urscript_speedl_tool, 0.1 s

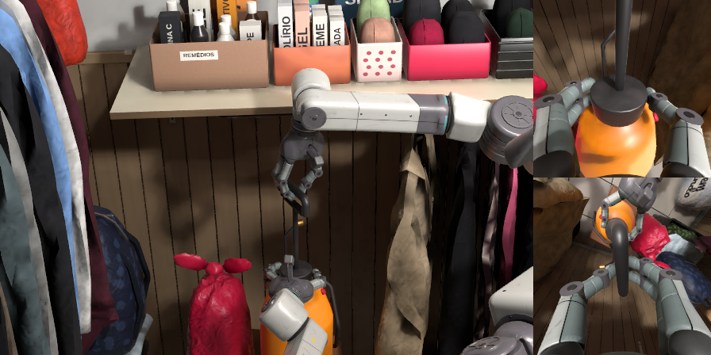R 21 887 1633, -16 98 12, -90 -9 -43, 11, tips 0 -15 145, 12 13 147, -12 14 147. L 21 1095 1633, 15 23 96, 99 1 -16, 65, tips 0 37 145, 12 -44 146, -12 -45 146. Camera 1859, -2 46 89, 100 4 0

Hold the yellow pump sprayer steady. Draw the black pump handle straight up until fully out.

speedl(in_tool([0.002, -0.002, 0.003, 0.00, 0.00, 0.00]), a=5) # right
rq_move(236) # right
set_thumb([0.000, -0.040, 0.015]) # right
set_index([0.000, 0.035, 0.010]) # right
set_middle([0.000, 0.036, 0.010]) # right
speedl(in_tool([0.000, 0.000, 0.000, 0.00, 0.00, 0.00]), a=5) # left
rq_move(125) # left
set_thumb([0.000, 0.045, 0.005]) # left
set_index([0.000, -0.041, 0.000]) # left
set_middle([0.000, -0.046, 0.000]) # left
